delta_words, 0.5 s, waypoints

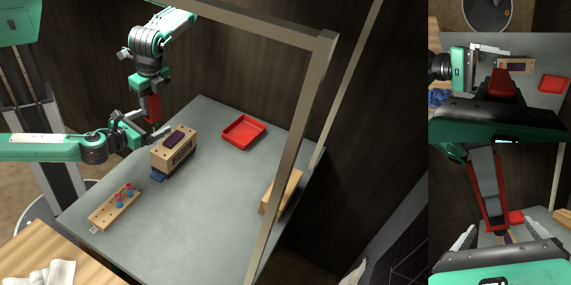R -150 664 767, 66 12 74, 75 0 -66, 110. L -150 607 764, -1 100 1, 66 0 75, 42. Camera 903, 4 70 72, 100 -6 0

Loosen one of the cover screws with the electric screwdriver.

R right 1 up 1 away 1 tipaway 0 L right 1 away 1 close 10
